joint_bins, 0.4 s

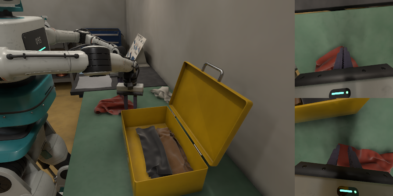R joints 88 -10 -112 59 100 -70 -8, 477 87 14, 0 0 -100, -97 25 0, 31. L joints 76 59 -90 104 80 -81 -37, 440 295 34, 0 0 -100, 99 11 0, 3. Torso joints 363. Base. Camera 398 -687 511, 19 87 -46, 98 -20 3

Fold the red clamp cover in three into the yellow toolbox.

128 128 128 128 128 128 128 57 128 128 128 128 128 128 128 0 128 128 128 128
